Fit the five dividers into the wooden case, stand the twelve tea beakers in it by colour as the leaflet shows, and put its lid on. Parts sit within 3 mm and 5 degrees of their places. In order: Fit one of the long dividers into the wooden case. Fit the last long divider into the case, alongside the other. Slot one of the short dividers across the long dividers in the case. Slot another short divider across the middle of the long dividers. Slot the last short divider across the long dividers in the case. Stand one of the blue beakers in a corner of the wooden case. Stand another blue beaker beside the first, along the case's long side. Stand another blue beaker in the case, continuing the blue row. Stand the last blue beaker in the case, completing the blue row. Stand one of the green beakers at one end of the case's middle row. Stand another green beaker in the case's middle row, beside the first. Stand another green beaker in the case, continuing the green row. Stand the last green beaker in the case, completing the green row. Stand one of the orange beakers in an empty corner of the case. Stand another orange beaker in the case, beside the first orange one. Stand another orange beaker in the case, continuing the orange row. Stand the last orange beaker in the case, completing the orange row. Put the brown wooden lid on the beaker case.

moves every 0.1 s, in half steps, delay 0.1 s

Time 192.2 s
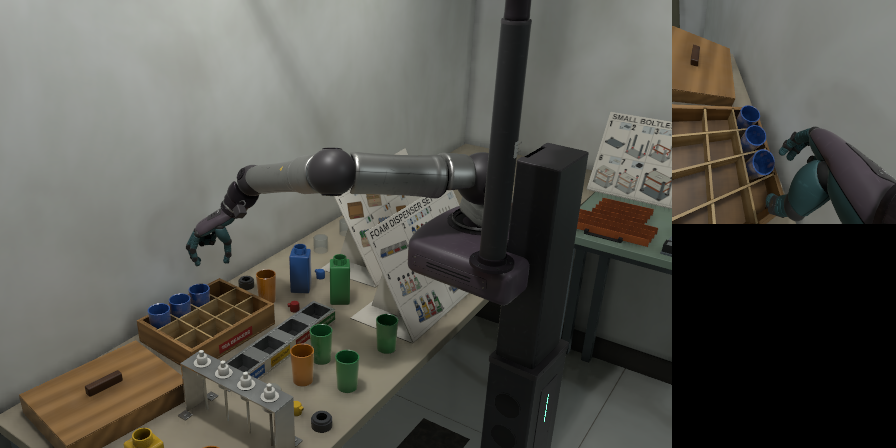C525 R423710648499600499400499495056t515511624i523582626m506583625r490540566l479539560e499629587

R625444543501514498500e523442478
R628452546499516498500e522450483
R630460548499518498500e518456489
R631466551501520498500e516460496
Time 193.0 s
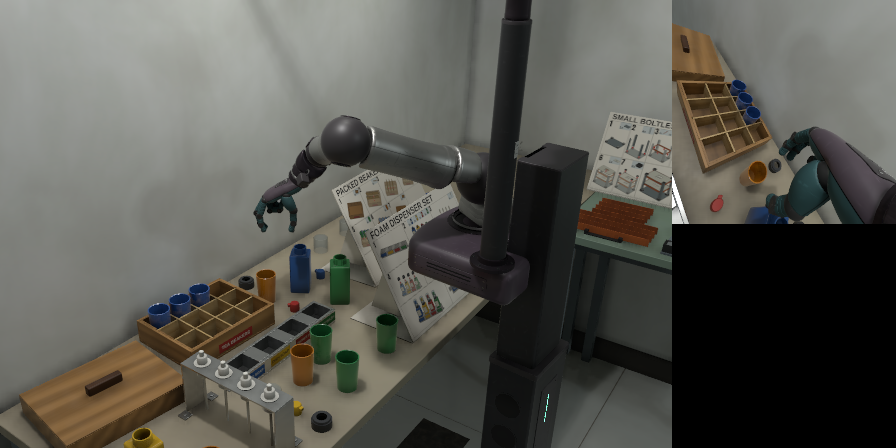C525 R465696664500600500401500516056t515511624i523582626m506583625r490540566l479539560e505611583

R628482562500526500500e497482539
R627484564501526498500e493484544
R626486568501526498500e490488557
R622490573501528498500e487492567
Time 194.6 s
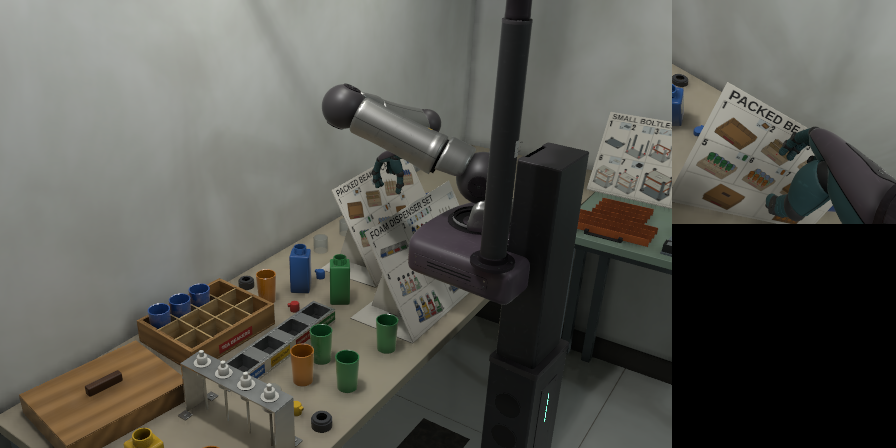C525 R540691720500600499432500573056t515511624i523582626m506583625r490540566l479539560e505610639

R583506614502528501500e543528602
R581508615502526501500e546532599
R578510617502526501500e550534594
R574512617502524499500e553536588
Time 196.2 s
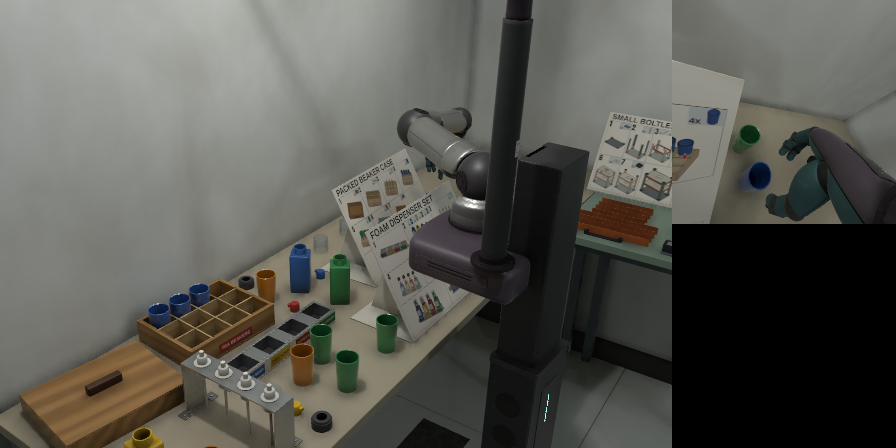C525 R584712797500600499472501596056t515511624i523582626m506583625r490540566l479539560e553641695

R504548514
R501534504
hold
hold
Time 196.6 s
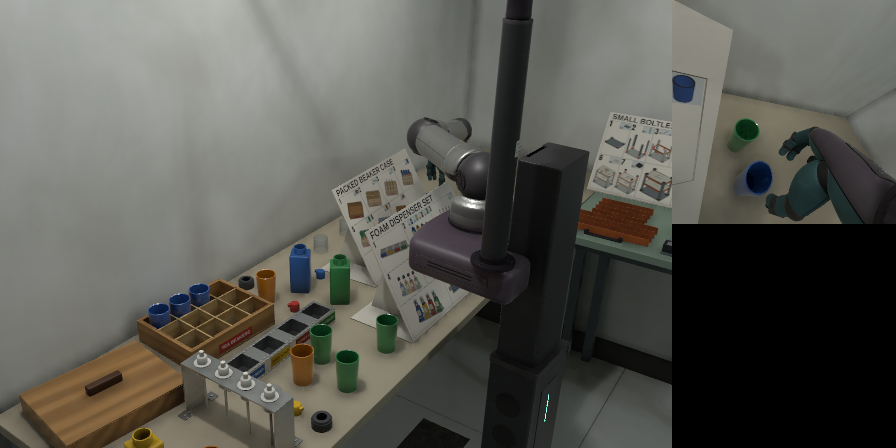C525 R585721800500600499473501596056t515511624i523582626m506583625r490540566l479539560e560648697

hold
hold
hold
hold
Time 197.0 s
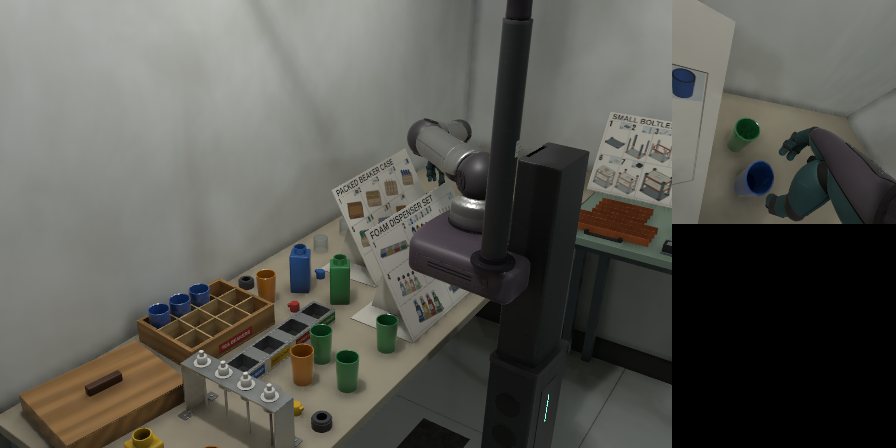C525 R585721800500600500473500596056t515511624i523582626m506583625r490540566l479539560e560648697

R499496496
hold
R497496495
hold
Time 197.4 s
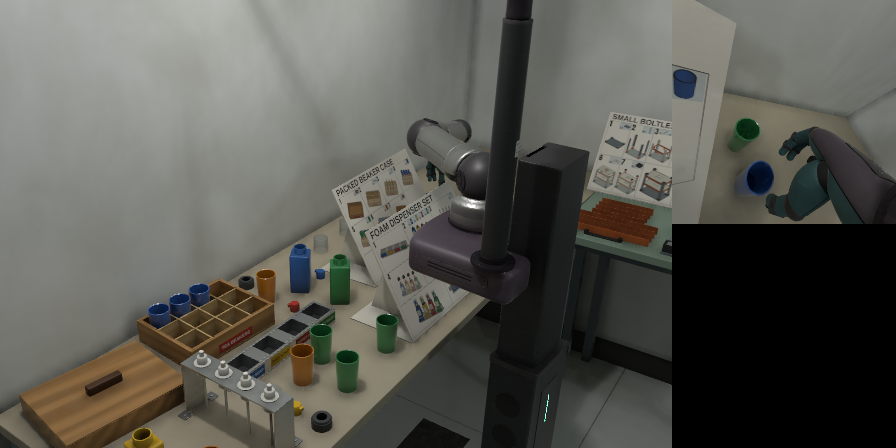C525 R585721800500600500473500596056t515511624i523582626m506583625r490540566l479539560e560648697

hold
hold
R493508494t500496500i500504500m500504500
R486520490
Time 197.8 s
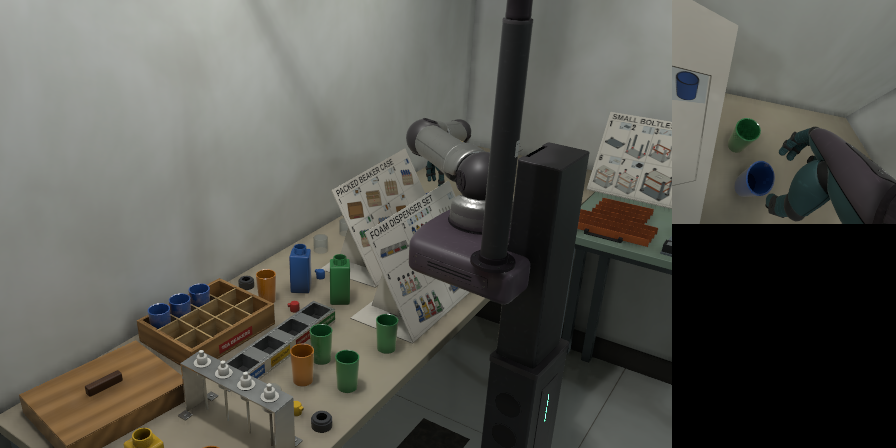C525 R584721800500600500473500596056t515511624i523582626m506583625r490540566l479539560e559648697

R483536487
R484544489
R492548491
R497546495
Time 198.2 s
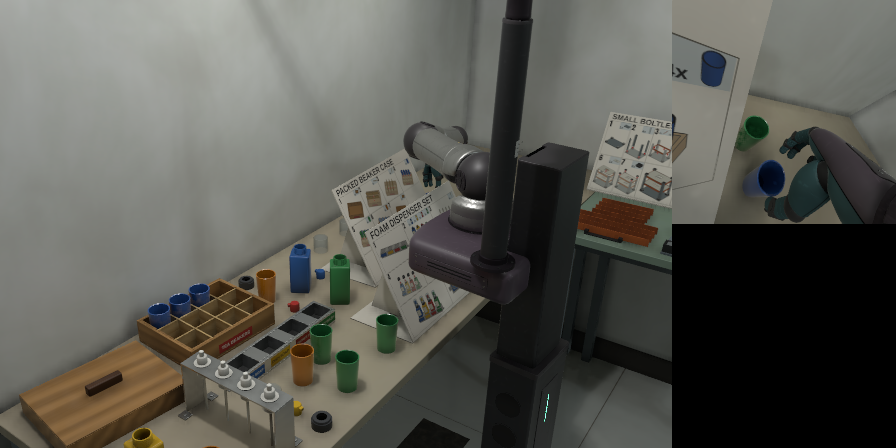C525 R582727799500600500473500596063t515508624i523586626m506587625r490540566l479539560e558650696

R501534496e507530498
R501522498e505522497
R501512496
R499504498
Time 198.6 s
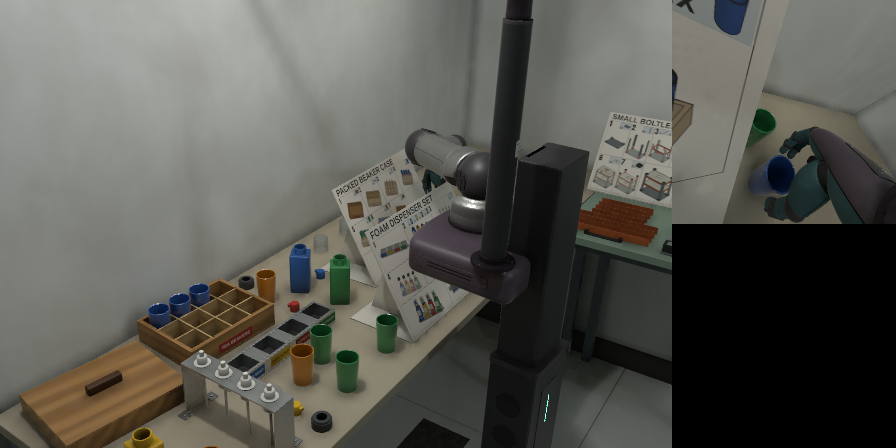C525 R582733799500600500473500596064t515508624i523586626m506587625r490540566l479539560e559655696

hold
hold
hold
Rt500505500i500496500m500495500
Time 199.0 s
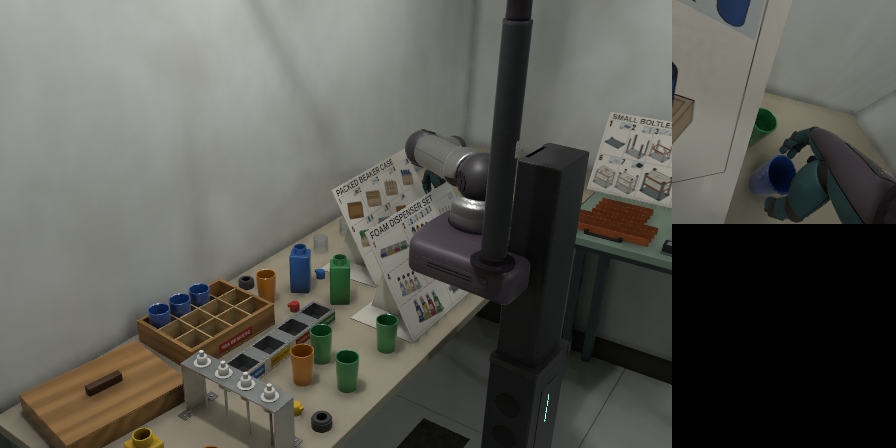C525 R581734799500600500473500596064t515508624i523586626m506587625r490540566l479539560e559655696

hold
Rt500505500i500496500m500495500
Rt500504500i500496500m500495500
Rt500504500i500496500m500495500
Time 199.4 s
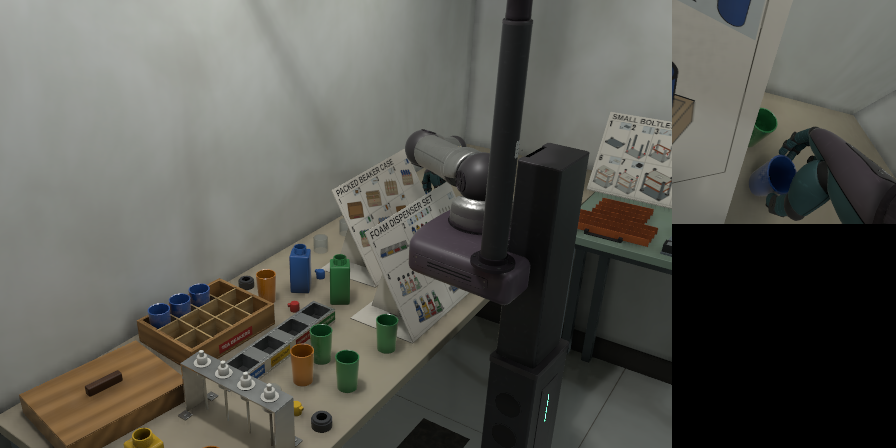C525 R581734799500600500473500596054t515513624i523581626m506581626r490540566l479539560e559655696

Rt500504500i500495500m500495500
Rt500499500i500495500m500498500
Ri500494500m501500500
Rt501504499i500499499m500498499
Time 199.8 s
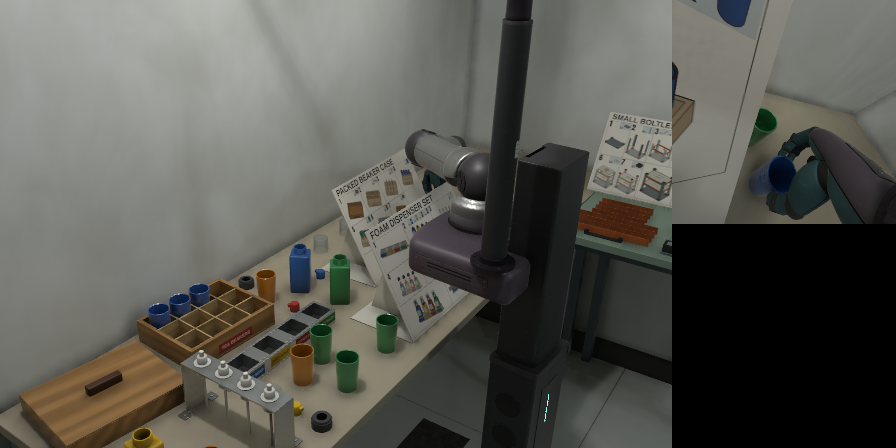C525 R581734799500600500473500596049t515513625i524576626m506578626r490540566l479539560e559655696

Rt501512498i500497499m500495498r500500498l500500498
Rt501518498i499495499m500493498r500500497
Ri499493499m500492498r500500497l501500497
Rt501516498i499492499m500491498r500500497
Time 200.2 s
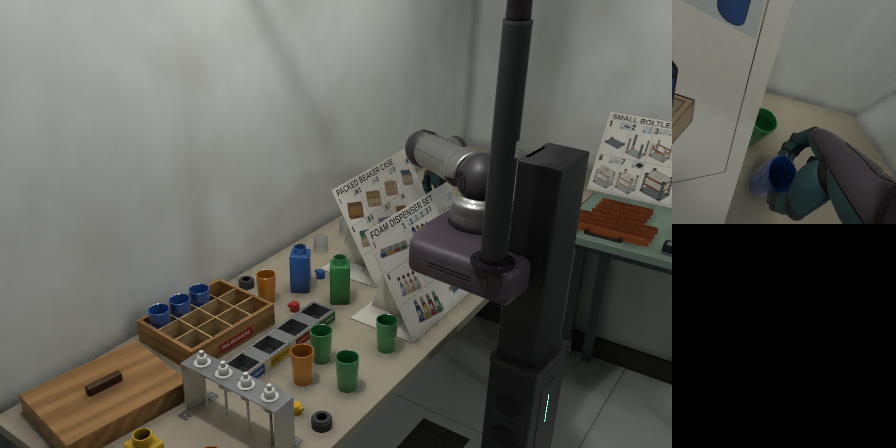C525 R581734799500600500473500596046t515516624i524576625m506577625r490540564l479539558e559655696

Rr500500497l501500497
Rr500500497
Rr500500497l500500498
Rr500501497l500500498
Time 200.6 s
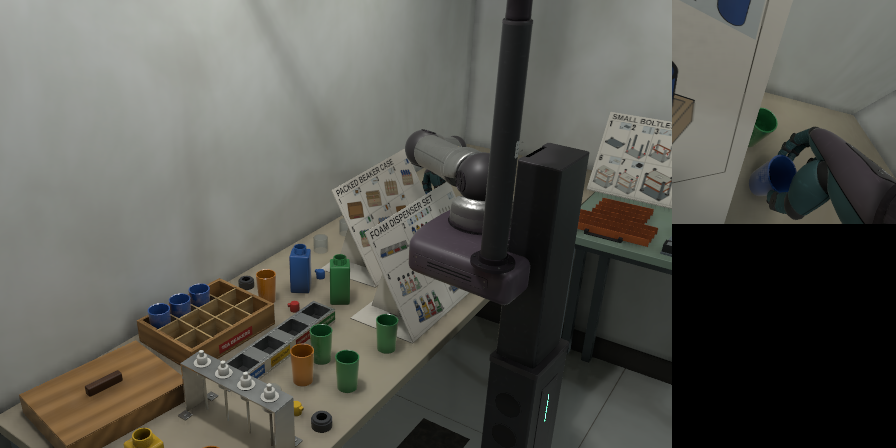C525 R581734799500600500473500596046t515516624i524576625m506577625r490540560l479539555e559655696

hold
R501494496r500501498l500501498
R501478496
R501454498
